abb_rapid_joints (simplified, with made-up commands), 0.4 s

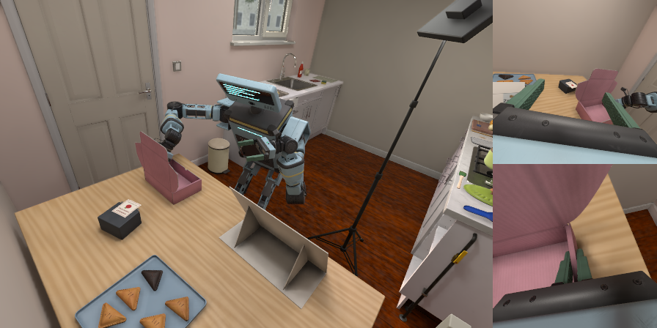R joints 119 59 -96 109 -129 66 69, 617 -321 56, 63 -9 -77, -14 -99 0, 9. L joints 73 26 1 133 -124 79 13, 522 192 335, 79 -60 -7, -60 -80 4, 110. Torso joints 372. Base. Camera 1301 662 850, -73 -42 -54, -55 83 10
T_ROB_R: MoveAbsJ [119.3,58.5,-95.9,109.3,-128.9,66.3,68.9], v10, fine, tool0;
T_ROB_R: g_MoveTo 9.4;
T_ROB_L: MoveAbsJ [73.5,25.8,0.7,133.3,-124.4,79.4,12.8], v10, fine, tool0;
T_ROB_L: g_MoveTo 110.0;
Set_torso [371.6];
Set_base [0.0,0.0,0.0];

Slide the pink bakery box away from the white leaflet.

T_ROB_R: MoveAbsJ [119.0,61.4,-95.7,107.8,-127.9,63.9,65.2], v80, fine, tool0;
T_ROB_R: g_MoveTo 8.6;
T_ROB_L: MoveAbsJ [73.3,25.8,0.6,133.3,-124.4,79.3,12.7], v10, fine, tool0;
